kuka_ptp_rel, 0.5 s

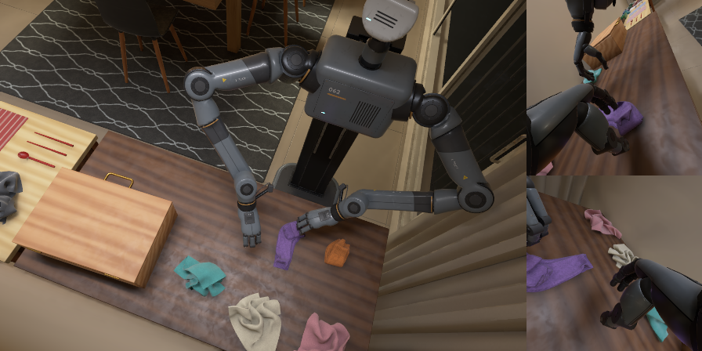R joints 65 72 -111 113 3 -24 89, 508 -169 900, 2 1 -100, 87 50 2, 52, tips 17 13 124, 27 81 125, 6 81 125, -16 81 121. L joints 45 60 -97 120 -1 -27 62, 389 22 880, 6 -9 -99, -53 84 -11, 61, tips 17 -8 124, 27 -85 125, 6 -85 124, -16 -85 121. Torso joints 773. Base. Camera 861 -95 2074, -45 -9 -89, -34 94 8

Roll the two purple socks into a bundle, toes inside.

R: PTP_REL {A1 0.04, A2 0.03, A3 -0.02, A4 -0.01, A5 0.05, A6 0.07, A7 -0.02}
R: GRIP(51.7)
L: PTP_REL {A1 -5.52, A2 -3.51, A3 3.30, A4 -3.86, A5 -7.07, A6 -0.63, A7 4.40}
L: GRIP(42.0)
L: SET_thumb({thumb_x 0.0, thumb_y -10.1, thumb_z -1.0})
L: SET_index({index_x -0.5, index_y 7.7, index_z 0.1})
L: SET_middle({middle_x 0.0, middle_y 5.8, middle_z 0.2})
L: SET_ring({ring_x 1.5, ring_y 10.1, ring_z 0.0})
